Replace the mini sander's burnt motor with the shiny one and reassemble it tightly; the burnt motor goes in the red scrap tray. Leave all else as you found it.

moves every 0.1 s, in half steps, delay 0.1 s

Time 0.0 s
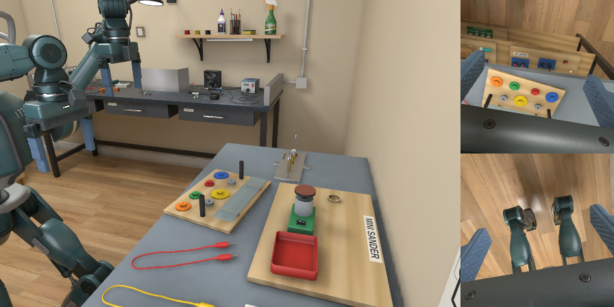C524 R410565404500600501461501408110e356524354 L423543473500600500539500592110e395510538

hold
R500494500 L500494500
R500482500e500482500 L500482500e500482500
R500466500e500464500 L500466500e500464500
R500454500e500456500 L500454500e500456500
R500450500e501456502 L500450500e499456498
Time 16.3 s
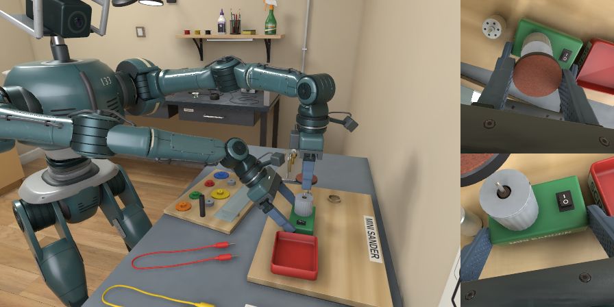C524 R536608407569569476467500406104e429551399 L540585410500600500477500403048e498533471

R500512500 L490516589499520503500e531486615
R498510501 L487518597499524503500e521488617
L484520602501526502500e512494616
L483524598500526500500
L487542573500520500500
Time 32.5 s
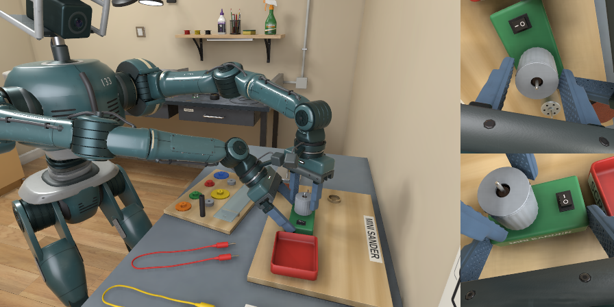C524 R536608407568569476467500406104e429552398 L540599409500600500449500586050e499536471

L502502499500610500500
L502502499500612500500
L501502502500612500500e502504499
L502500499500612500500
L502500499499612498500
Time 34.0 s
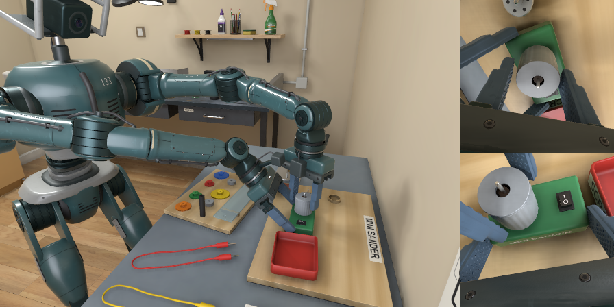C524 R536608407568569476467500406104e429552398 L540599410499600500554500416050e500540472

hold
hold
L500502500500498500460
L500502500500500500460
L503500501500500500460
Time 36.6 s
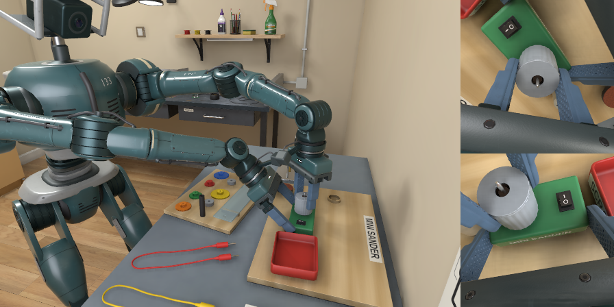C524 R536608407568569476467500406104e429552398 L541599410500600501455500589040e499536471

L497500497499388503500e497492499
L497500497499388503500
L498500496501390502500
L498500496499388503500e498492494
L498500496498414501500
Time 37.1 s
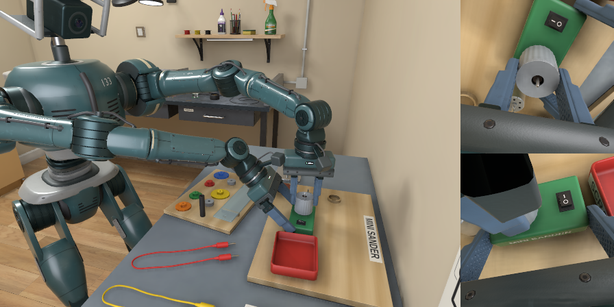C524 R536608407568569476467500406104e429552398 L541599410500600501400500495040e498534471

L498500496498458501500
hold
hold
L500500496499500503510
hold
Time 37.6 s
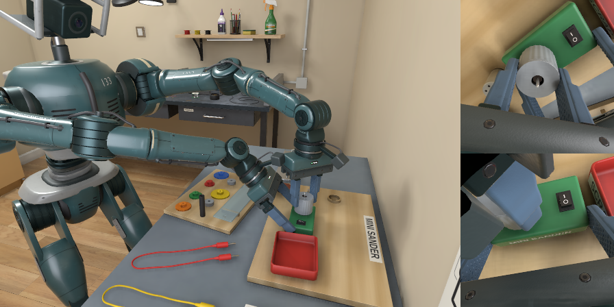C524 R536608407568569476467500406104e429552398 L541599410500600500406500466040e498534471

hold
L501504502500502500500
L501502502500508500500
L502502499500544500500
L502502499500582500500
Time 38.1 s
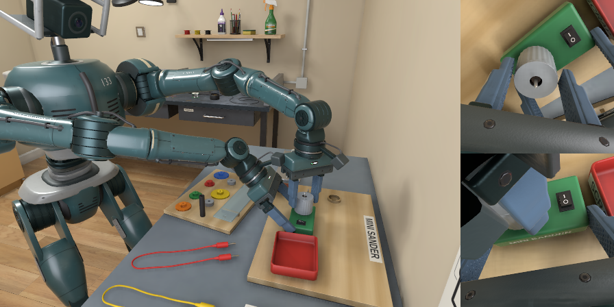C524 R536608407568569476467500406104e429552398 L540599410499600500405500468050e498534470

L500502500500600500500
L500500500500604500500e501502502
L502500499498604501500
L502500499497604499500
L502502499499604498500e502502504
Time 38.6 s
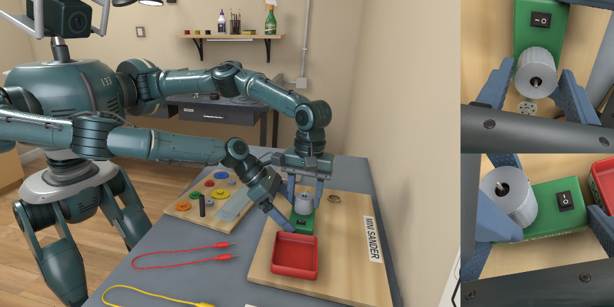C524 R536608407568569476467500406104e429552399 L540599410499600500415499553050e499536471

L502502499500604500500
L502502499500606500500
L501504502500604500500e501502502
L500502500500604500500
L501500497499604498500
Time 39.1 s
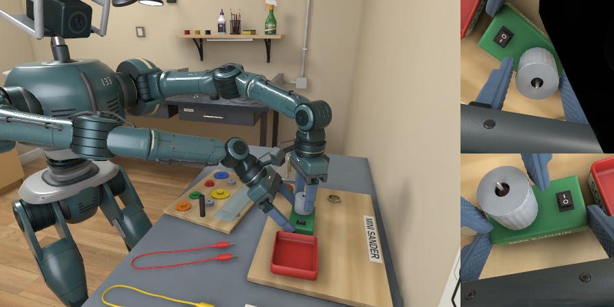C524 R536608407568569476467500406104e429552398 L540599410499600500496500600050e499537472

L502502499500604500500
L503500501500604500500e499502503
L500502500500604500500
L500502500500604500500
L502502499500604500500e498502501
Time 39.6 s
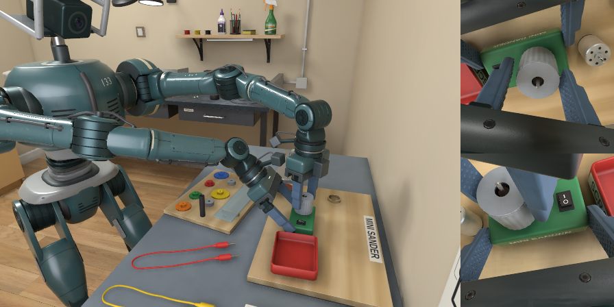C524 R536608407568569476467500406104e429552399 L540599410500600500581500559050e499538472

L502502499499604498500
L500500500499604498500
L500502500500604500500
L502502499500604500500e499500498
L502502499500598500460
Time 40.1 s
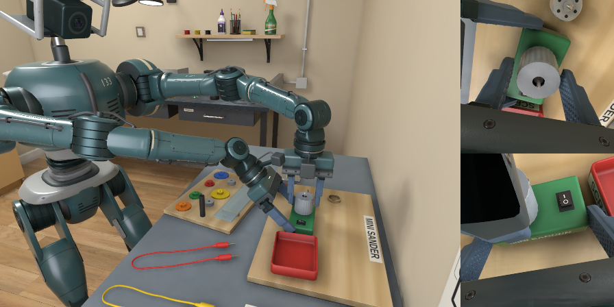C524 R536608407568569476467500406104e429552398 L540599410500600500594500467050e500540473

L502500499500560500460
L500502500500522500460
L500500500500504500460
L500500500500492500490
L500500500501456502490
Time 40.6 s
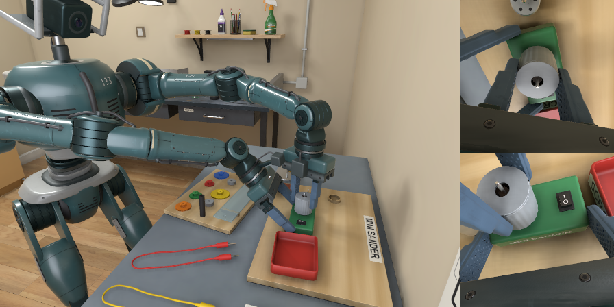C524 R536608407568569476467500406104e429552398 L541599410500600500569500427040e500540472

L500500500501418502490
L500500500501398502500e497494499
L500500500501396502500
L500500500501396502500
L500500500501396502500e498496501
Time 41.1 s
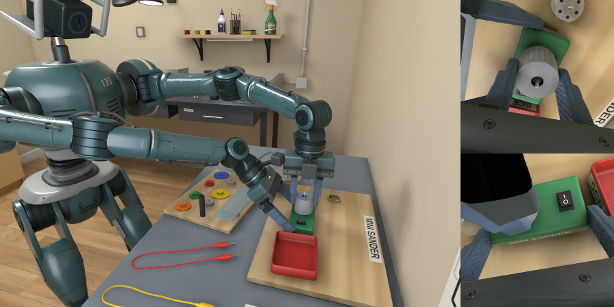C524 R536608407568569476467500406104e429552398 L541599410500600500599500490040e499539472

L498500501501396502500
L497500499501396502500
L497500499501396502500e497492497
L497500499499396503500
L497498499499396503500
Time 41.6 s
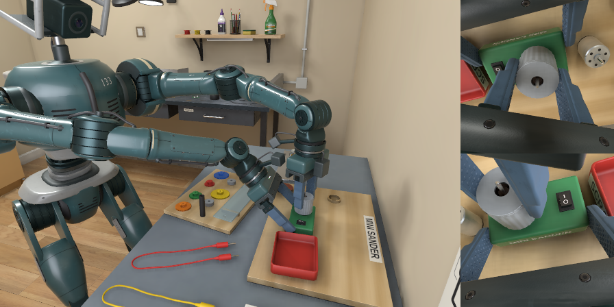C524 R536608407568569476467500406104e429552398 L541599410500600500565499576040e499538472

L497498499500396504500
L497498499499394503500e498492496
L497498499499394503500
L497496499499396503500
L499496498499396503500e497492499
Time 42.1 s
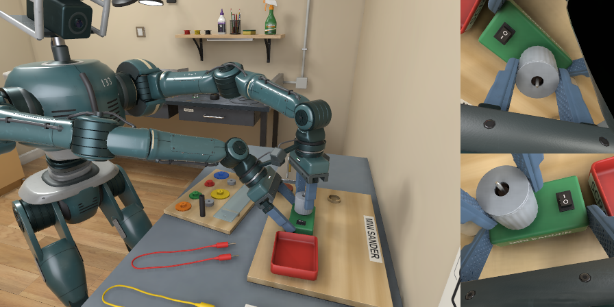C524 R536608407568569476467500406104e429552398 L541599410500600500463500593040e499536472

L499496498499396503500
L499494498499396503500
L499494498499396503500e497490497
L499494498499396503500
L499494498501396502500
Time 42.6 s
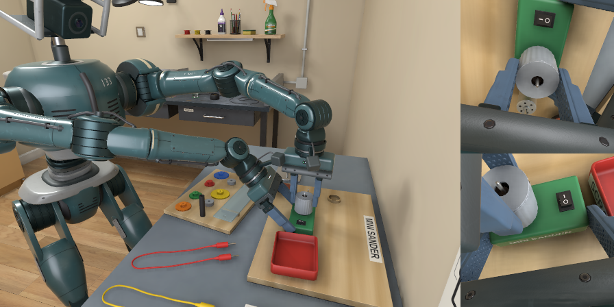C524 R536608407568569476467500406104e429552398 L541599410500600500405500531040e498535471

L499492498501402502500
L499496498498438501500
L500504500498478501500
hold
hold
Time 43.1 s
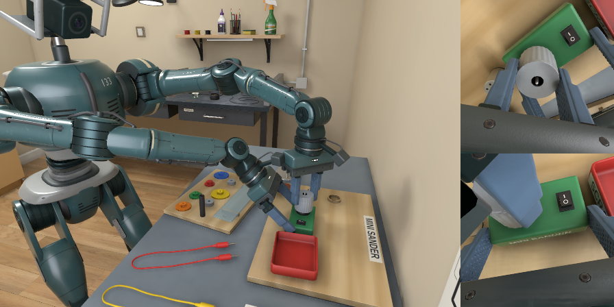C524 R536608407568569476467500406104e429552398 L541597410500600500406500466040e498534471

L499474498
L502444499e491468495
L505424502500502500500
L510430513502504499500
L524468542502512499500
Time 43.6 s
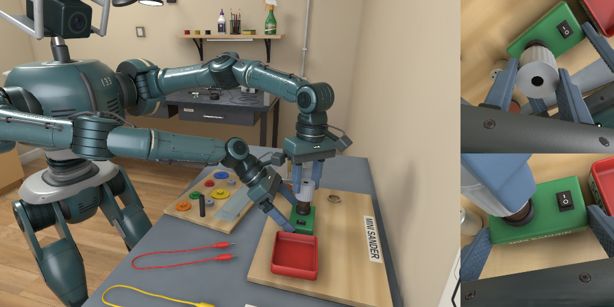C524 R536608407568569476467500406104e429552399 L541587410500600500406499467040e497529471

L540508570500520500500
L546534583498522501500
L545544581500522500500
L542550574502522499500
L535556563503518501500e511520537
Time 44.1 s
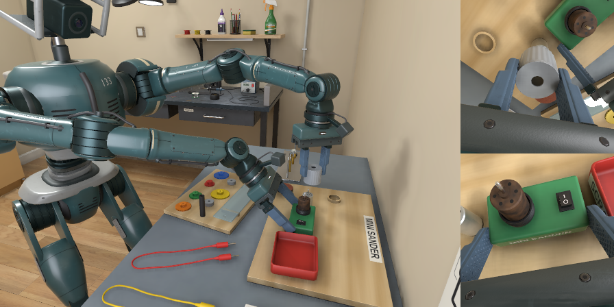C524 R536608407568569476467500406104e429552398 L550588427500600500401500483040e502529484

L521564539500510500500e509522522
L509568516500504500500e505526507
L502556504500502500500
L500534500
L500518500
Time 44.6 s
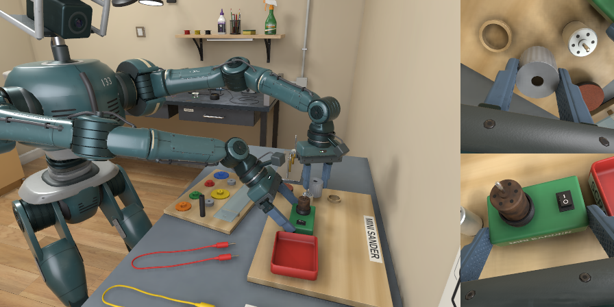C524 R536608407568569476467500406104e429552398 L555604436499600500400499492040e505535489

L502510499500500500515
hold
hold
hold
hold
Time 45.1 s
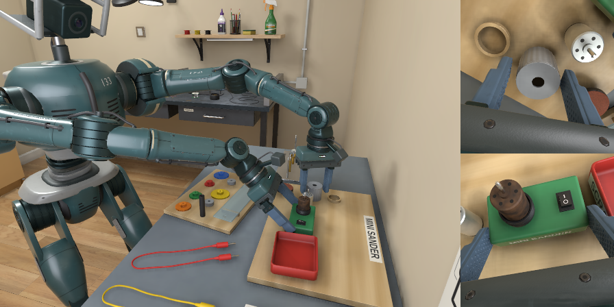C524 R536608407568569476467500406104e429552398 L555607436500600500400500492055e505537489

hold
L500472496
L497444488496504500496
L480440458485520500500
L463454429475536502500
L451468405467546503500e499496498
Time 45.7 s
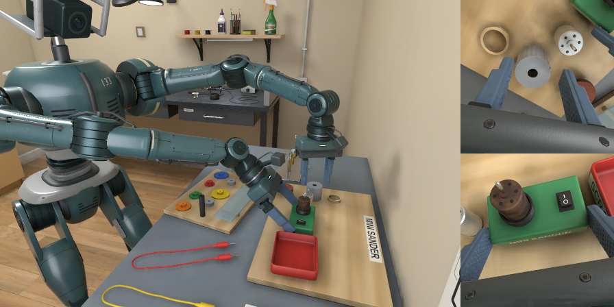C524 R536608407568569476467500406104e429552399 L553598432500600495400500499051e504533491

L447482401464548507494e498508490
L454506415468540507500e501520482
L469530442479528507500
L483538470489514505500
L496532491494504502460
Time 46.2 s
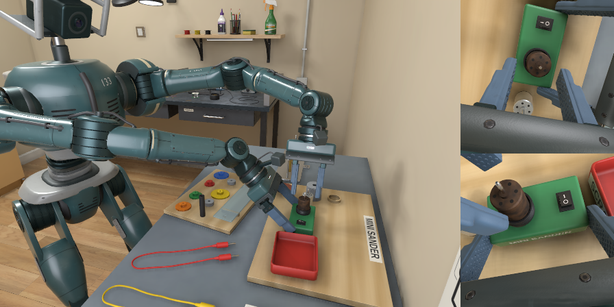C524 R536608407568569476467500406104e429552399 L541596410488595470407499536045e504536487

L500518500498500501460
L503508501500500500463
hold
hold
hold
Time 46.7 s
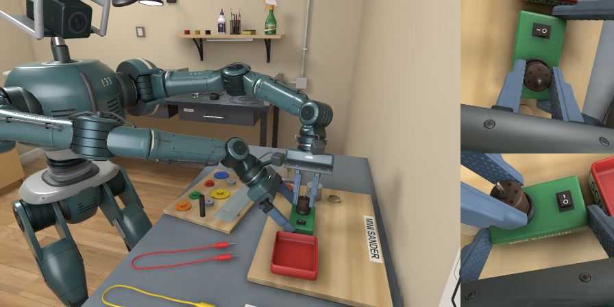C524 R536608407568569476467500406104e429552399 L540600409486594468408499538026e505539487

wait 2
L500478500
L499456498
L495450483500496500500
L489464463500492500500
L480490437500488500500
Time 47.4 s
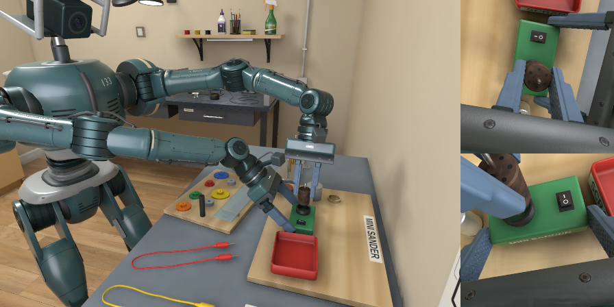C524 R536608407568569476467500406104e429552399 L539591405487594468406500535026e503535485

L472516418500482500500
L466530410500480500500e476512428
L471530415500482500500e469514426
L475526430500486500500
L483518451500490500500
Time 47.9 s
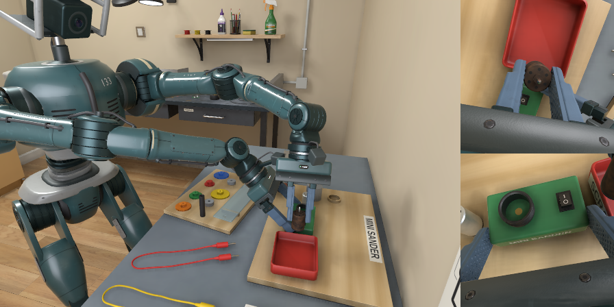C524 R536608407568569476467500406104e429552399 L531596385492594467402499521026e498537469

L492510475
L499504492
hold
hold
L500520500
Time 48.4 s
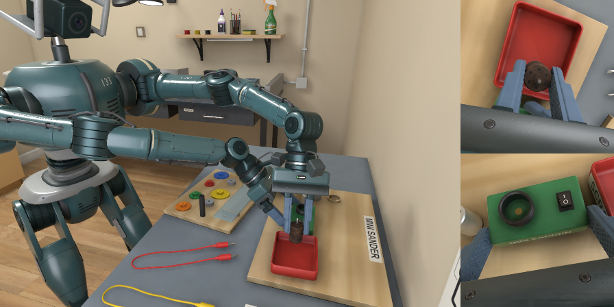C524 R536608407568569476467500406104e429552399 L529598380493594467402499518026e495540463

L500538500500498500500
L500538500
L503526501
L503514501
L502508499500500500516
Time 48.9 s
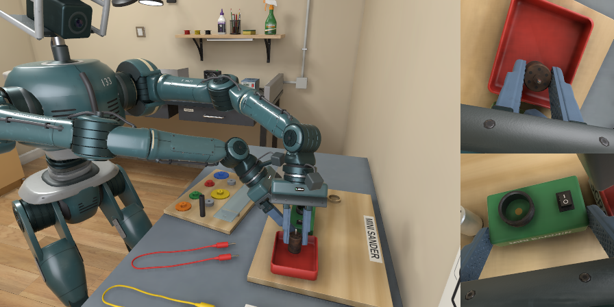C524 R536608407568569476467500406104e429552399 L529605381493594467402499517026e495543463

hold
hold
hold
hold
hold
L500472500
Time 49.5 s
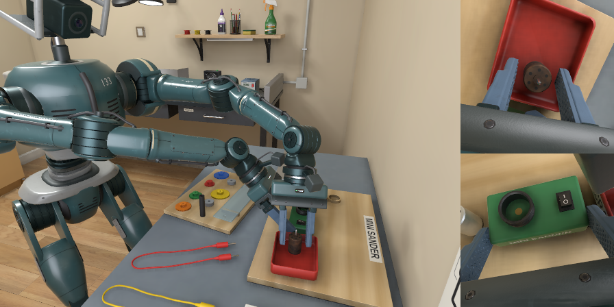C524 R536608407568569476467500406104e429552399 L529606380494594467402499517042e495544463

L504446505500502500512
L513442531502510499500
L524458562506518500500e518464542
L533474584508522499500
L538490595508526499500
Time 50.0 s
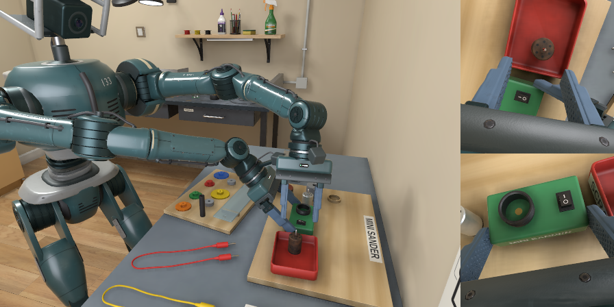C524 R536608407568569476467500406104e429552399 L533594389492595470403500526054e497537468

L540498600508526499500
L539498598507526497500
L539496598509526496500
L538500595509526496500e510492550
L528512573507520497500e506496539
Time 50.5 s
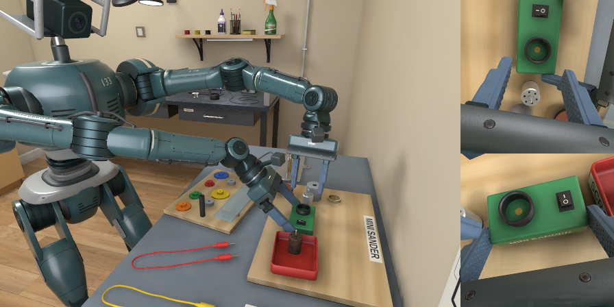C524 R536608407568569476467500406104e429552399 L544592416488597479413500549054e504535485

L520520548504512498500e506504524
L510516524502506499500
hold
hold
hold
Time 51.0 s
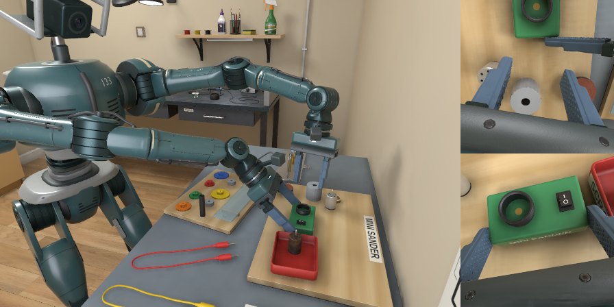C524 R536608407568569476467500406104e429552399 L547595425488598483417500556054e505535492

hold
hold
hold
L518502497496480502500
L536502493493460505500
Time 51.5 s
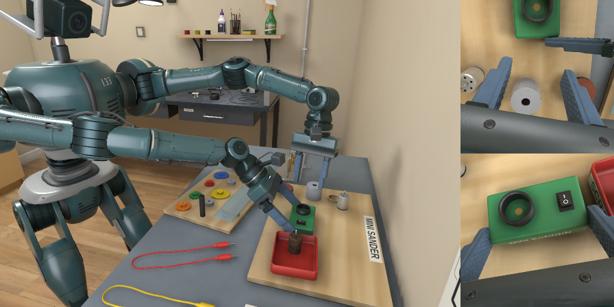C524 R536608407568569476467500406104e429552399 L547595425488598482416500555054e505535492

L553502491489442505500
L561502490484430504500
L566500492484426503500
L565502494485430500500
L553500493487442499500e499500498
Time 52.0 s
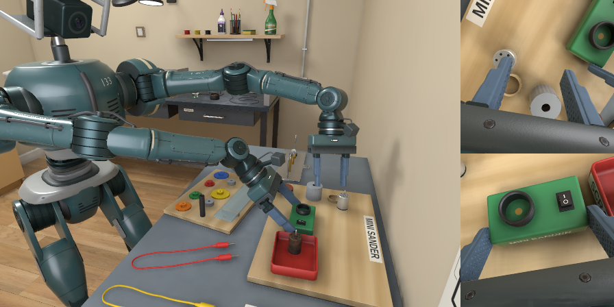C524 R536608407568569476467500406104e429552398 L562595423500594467400500498054e505539490

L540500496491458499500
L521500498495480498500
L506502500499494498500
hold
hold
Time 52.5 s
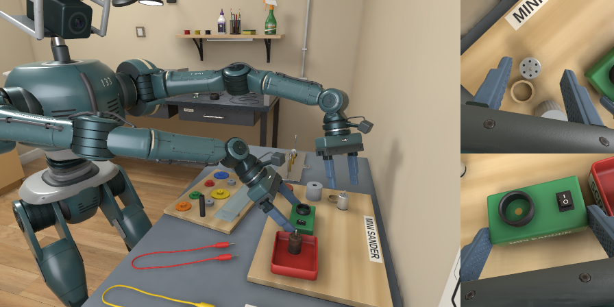C524 R536608407568569476467500406104e429552398 L569595422510592463404500472054e505539490

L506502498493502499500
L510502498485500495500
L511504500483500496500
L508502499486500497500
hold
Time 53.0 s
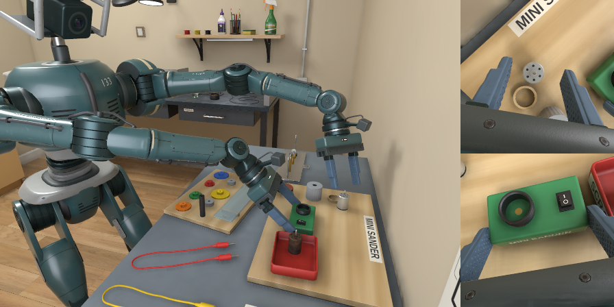C524 R536608407568569476467500406104e429552398 L571595422513587453404499473054e506540495

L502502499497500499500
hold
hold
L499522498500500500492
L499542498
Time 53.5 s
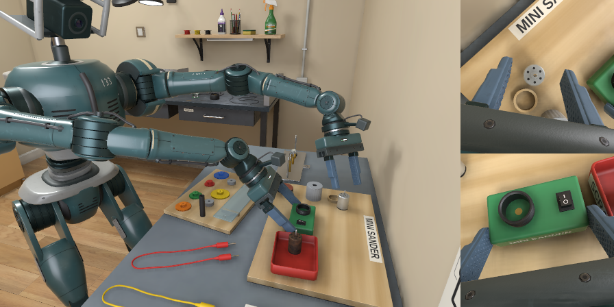C524 R536608407568569476467500406104e429552398 L571595422513587452404500473054e506540496

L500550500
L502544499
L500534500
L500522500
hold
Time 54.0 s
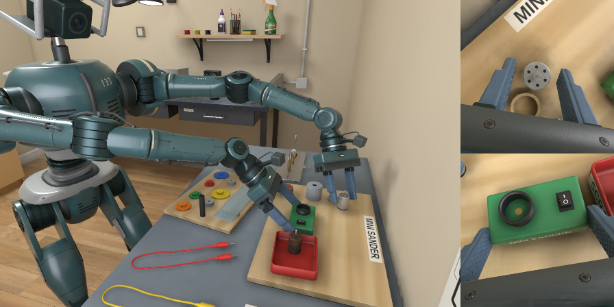C524 R536608407568569476467500406104e429552398 L571606421513587452404499473046e506546495

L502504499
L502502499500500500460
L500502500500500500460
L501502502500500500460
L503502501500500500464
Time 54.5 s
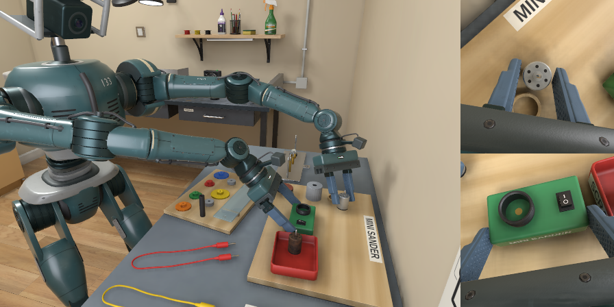C524 R536608407568569476467500406104e429552398 L571607422513586452404500473027e506546495

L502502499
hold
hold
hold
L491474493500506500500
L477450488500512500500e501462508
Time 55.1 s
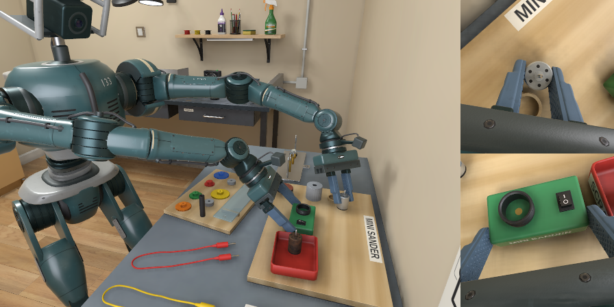C524 R536608407568569476467500406104e429552399 L571607421513587452404500473026e506546495

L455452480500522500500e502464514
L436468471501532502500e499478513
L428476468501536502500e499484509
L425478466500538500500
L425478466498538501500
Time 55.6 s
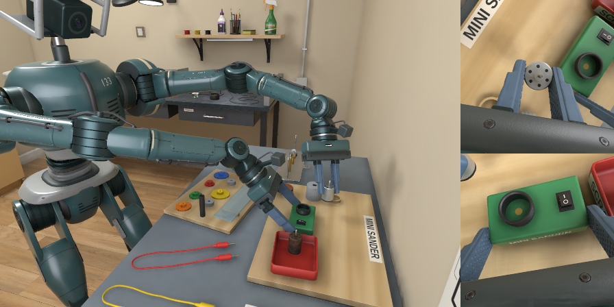C524 R536608407568569476467500406104e429552399 L555596415500587450400500499026e506539498

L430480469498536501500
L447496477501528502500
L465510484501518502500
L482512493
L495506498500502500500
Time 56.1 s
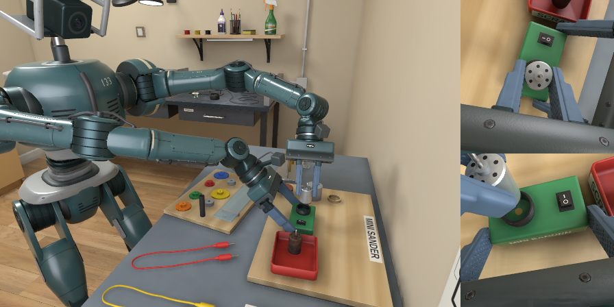C524 R536608407568569476467500406104e429552399 L540594409487587452403499524026e506538498

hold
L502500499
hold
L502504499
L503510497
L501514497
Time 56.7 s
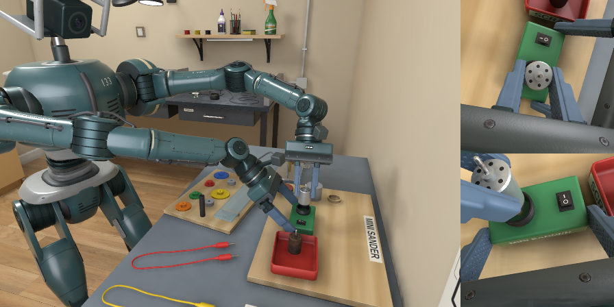C524 R536608407568569476467500406104e429552399 L541595409487587452403499524026e506539498

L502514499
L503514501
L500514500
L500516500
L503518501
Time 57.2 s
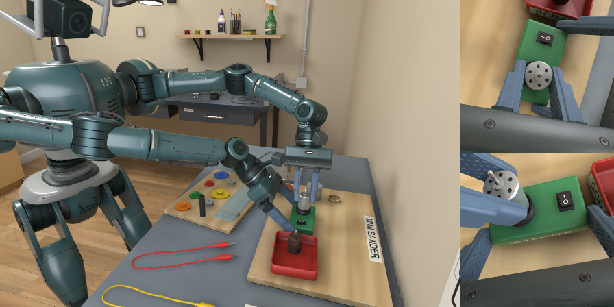C524 R536608407568569476467500406104e429552399 L541599409487587452403499524026e506541497

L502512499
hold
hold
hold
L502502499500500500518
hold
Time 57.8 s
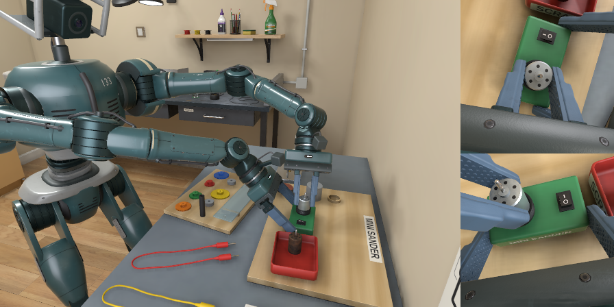C524 R536608407568569476467500406104e429552399 L541600409487587452403499524026e506542497

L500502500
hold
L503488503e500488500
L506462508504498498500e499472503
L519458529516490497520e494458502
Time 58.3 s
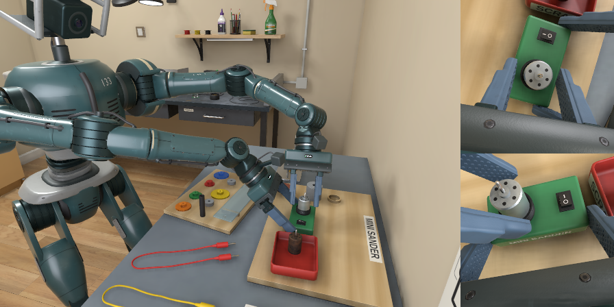C524 R536608407568569476467500406104e429552399 L541600409487587452403500524044e506541497

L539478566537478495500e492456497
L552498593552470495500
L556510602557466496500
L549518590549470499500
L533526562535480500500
